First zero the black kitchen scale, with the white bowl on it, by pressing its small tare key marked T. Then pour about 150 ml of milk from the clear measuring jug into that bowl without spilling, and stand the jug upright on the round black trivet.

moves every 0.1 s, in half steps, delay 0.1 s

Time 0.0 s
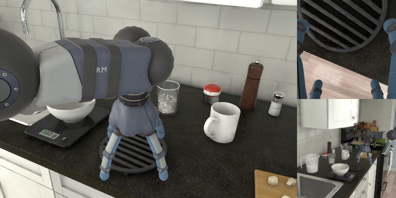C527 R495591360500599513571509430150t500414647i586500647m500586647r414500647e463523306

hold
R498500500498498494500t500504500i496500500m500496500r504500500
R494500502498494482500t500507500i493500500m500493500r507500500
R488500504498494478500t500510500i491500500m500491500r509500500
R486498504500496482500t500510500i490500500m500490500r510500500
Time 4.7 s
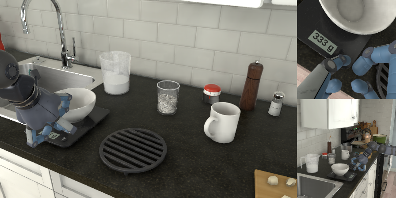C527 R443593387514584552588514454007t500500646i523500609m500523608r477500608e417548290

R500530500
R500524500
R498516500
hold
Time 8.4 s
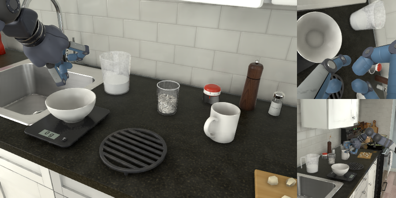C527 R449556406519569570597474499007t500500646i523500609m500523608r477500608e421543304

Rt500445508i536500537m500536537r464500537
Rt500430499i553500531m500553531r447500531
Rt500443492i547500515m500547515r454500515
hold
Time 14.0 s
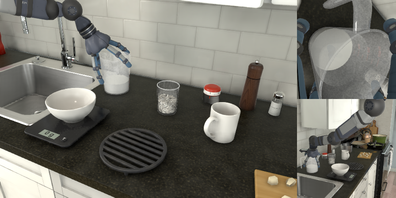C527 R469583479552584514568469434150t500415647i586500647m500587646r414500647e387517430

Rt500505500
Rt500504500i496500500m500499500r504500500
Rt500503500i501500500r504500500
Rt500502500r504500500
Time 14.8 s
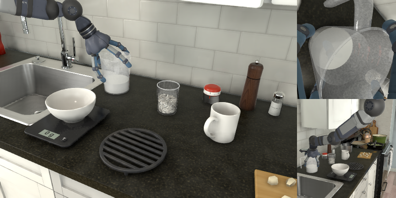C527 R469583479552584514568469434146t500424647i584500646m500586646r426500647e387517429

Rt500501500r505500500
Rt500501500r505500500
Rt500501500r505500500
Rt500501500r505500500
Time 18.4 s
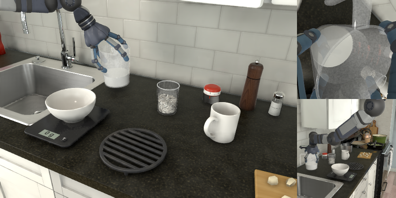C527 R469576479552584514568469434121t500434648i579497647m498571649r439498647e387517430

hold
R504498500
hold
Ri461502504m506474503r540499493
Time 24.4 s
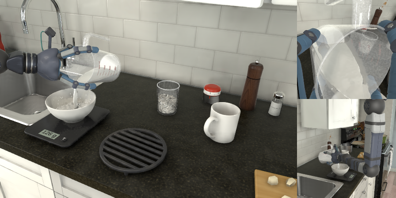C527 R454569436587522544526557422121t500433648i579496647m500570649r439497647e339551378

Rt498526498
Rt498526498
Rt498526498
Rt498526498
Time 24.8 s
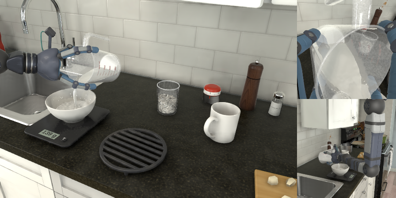C527 R454569436587522544526557422122t500434648i579496647m500572649r439497647e339551378

R502500502498498502500t498526498
R502500504492498506500t498526498i463500504
R502500508484496510500t498526499m507481503
R502502510478494512500t498526498
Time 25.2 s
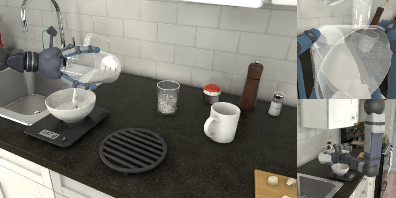C527 R454569437586526544525554419122t500434648i579496647m500572649r439497647e340551378

R504500516474492514500t498526498
R506498520472488514500t498526498
R508492524472486514500t498526498
R510488524472486514500t498526498
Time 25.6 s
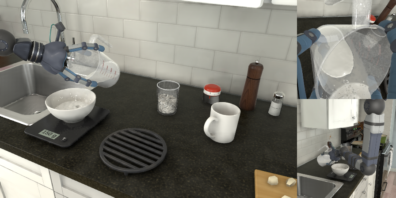C527 R455570440579544543526539412122t500434648i579496647m500572649r439497647e345551381

R518486514472488512500t498526499
R526484490470490510500t498526498
R536480458468494510500t498527498
R544476434466496510500t498527498m506482503
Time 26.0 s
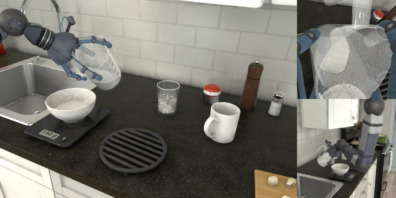C527 R459567440571560537531521407122t500434648i579496647m500572650r439497647e356549387

R550476420468498510500t498527498
R552478414472500510500t498527498r542491491
R552480410474502510500t498527498
R550482408476500510500t498527498
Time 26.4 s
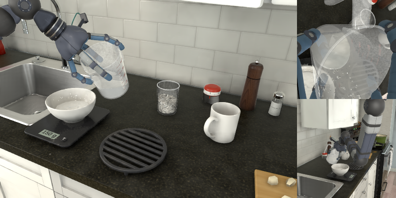C527 R469563423565572523531502405122t500434648i579496647m500572650r439497647e369546388

R544488418478498510500t498527498e552478498
R536492430482498508500t498527498e542480500
R532496440486496508500t498527498r543491491e538482494
R538502426482494508500t498527498e542478486
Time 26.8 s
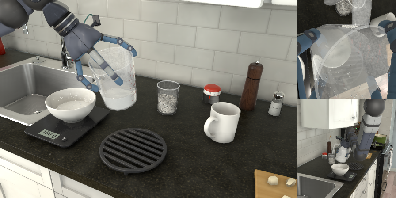C527 R478561406560579512533489406122t500434648i579496647m500572650r439497647e380541387

R546510416478488510500t498526499e548472480
R546524414476484508500t498526498r542491491
R544540420478482506500t498527498
R532542436482482506500t498527498m506483503
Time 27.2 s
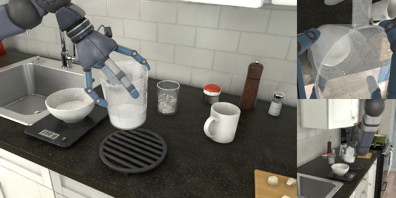C527 R487566389554584504543476413122t500434648i579496647m500572650r439497647e390536384

R524530456486486504500t498527498
R512516478492492502500t498526499r543491491
Rt498527498
R500500498t498527498r542491491
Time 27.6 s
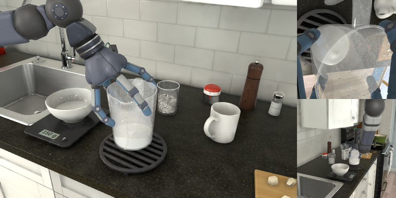C527 R491572380551586501551470419122t500434648i579496647m500572650r439497647e394533379

R500498502500500500500t498527498
R500498500t498526499
Rt498526499i463500504
Rt498527498
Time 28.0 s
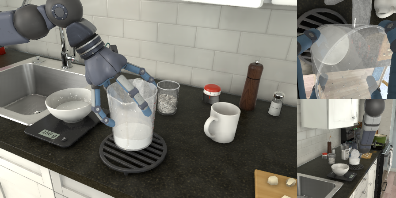C527 R491572380551586500551470419122t500434648i579496647m500572650r439497647e394533379

Rt498527498
Rt498527498
Rt498527498
Rt498527498
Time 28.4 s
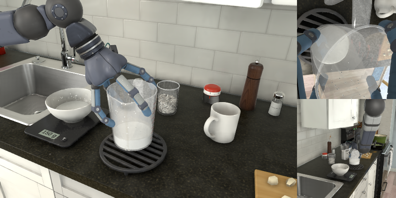C527 R491572380551586500551470419122t500433648i579496647m500572650r439497647e394533380

Rt498527498
Rt498527498
Rt498527498
Rt498527498m505484502
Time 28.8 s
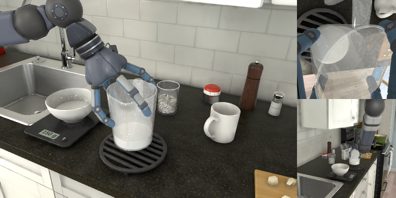C527 R491572380551586500551470419122t500433648i579496647m500572650r439497647e394533380

Rt498527498
R500504500t498527498
R500512500t498527498i462499504
R500518502t498527498
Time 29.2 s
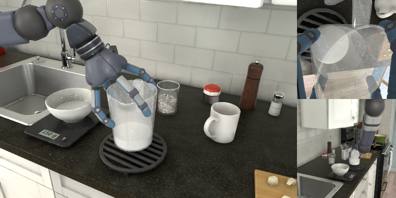C527 R491573380551586500551470419121t500433648i579496647m500571649r439497647e394533380

R500520502t498527498
R500520500t498527498
R500516498t498527498
R502510500t498527498
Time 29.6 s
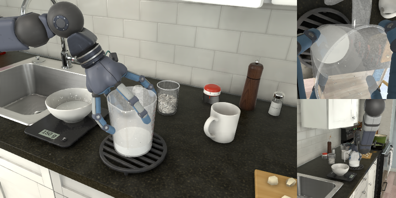C527 R491577380551586500551470419121t500433648i579496647m500571649r439497647e393533380

Rt498527498
Rt498527499r541491492
Rt498527498r542491491
R498502500t498524500i466499505m503487503r539496493
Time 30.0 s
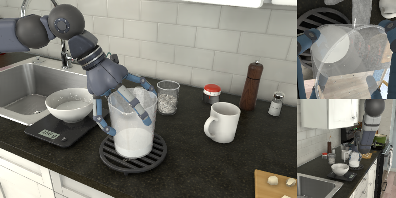C527 R492578381551586500551470419121t500434648i579496647m500571649r439497647e393533380

Rt499511501i485500504m502494502r518497499
Rt500499500i499500500m500499500r500499500
Ri499500500m500499500r499499500
Ri498500501m500499500
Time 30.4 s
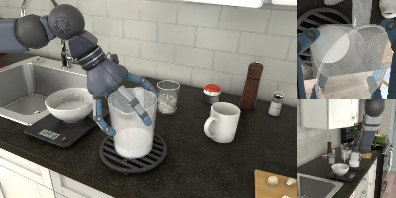C527 R492578381551586501551470419126t500432648i582496646m499573649r437497647e393533380

Rt500501500i498500502m500500501r500499500
Rt500499500i499500502m500501501r499500500
Rt500494500i501501502m501505501r493500500
R500502500t500488499i501503501m501508499r484502499
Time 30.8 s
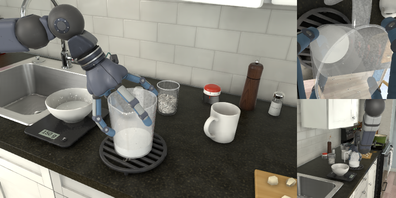C527 R491578381551586501551470419130t500430648i585496646m499576649r436497647e393533380

Rt500485499i501504501m501509498r480502500
Rt500491499i499504500m501508497r484502499
Rt500495500i499504501m500505498
Ri498503501m500501499r498501500
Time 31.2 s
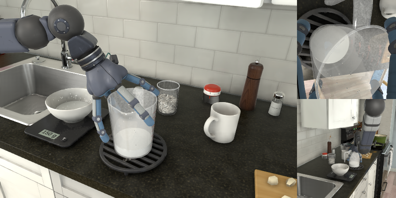C527 R491578381551586501551470419150t500415647i587500647m500587647r415499646e393534380

Rt500499500m500499500
hold
R496490500i497501500
R492478500500500498500i496500500
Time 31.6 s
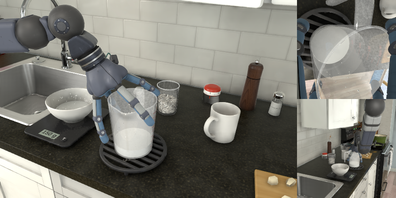C527 R491578381551586501551470419150t500414647i587501647m500586647r414500647e393533380

R484462500500500494500i498499500
R476450498500500492500i501498500
R466438500500500490500
R454432500500500490500i501499500
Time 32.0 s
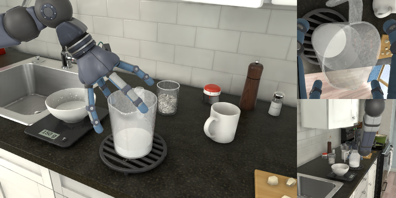C527 R487569380555584501550468420150t500414647i585500647m500586647r414500647e390536379

R448436500500500490500
R450442500500500490500
R458454500500500494500
R470468498500500496500
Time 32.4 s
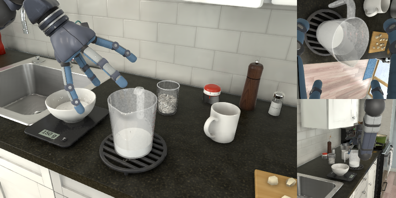C527 R477555381561579501547464420150t500414647i586500647m500586647r414500647e382541380

R486482498
R494494500
hold
hold
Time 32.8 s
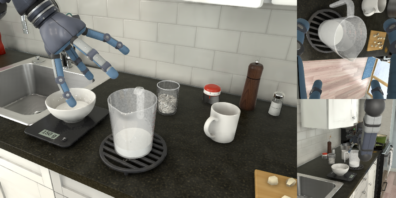C527 R474552380562578501547464420150t500414647i586500647m500586647r414500647e380542380

hold
hold
hold
hold
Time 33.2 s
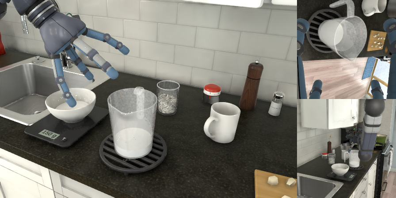C527 R474552380562578501547464420150t500414647i586500647m500586647r414500647e380542380

hold
hold
hold
hold
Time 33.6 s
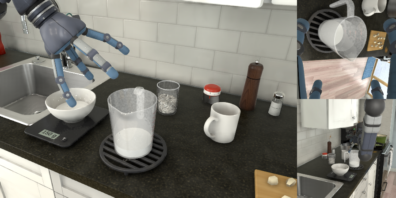C527 R474552380562578501547464420150t500414647i586500647m500586647r414500647e380542380

hold
hold
hold
hold
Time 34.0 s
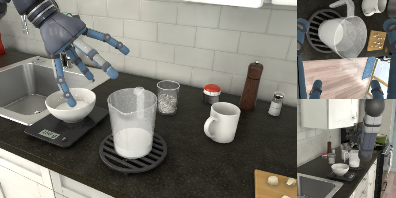C527 R474552380562578501547464420150t500414647i586500647m500586647r414500647e380542380

hold
hold
hold
hold
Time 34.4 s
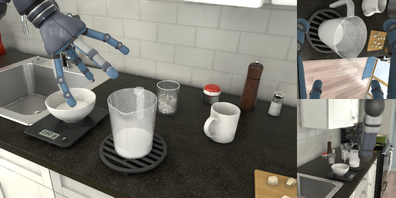C527 R474552380562578501547464420150t500414647i586500647m500586647r414500647e380542380

done
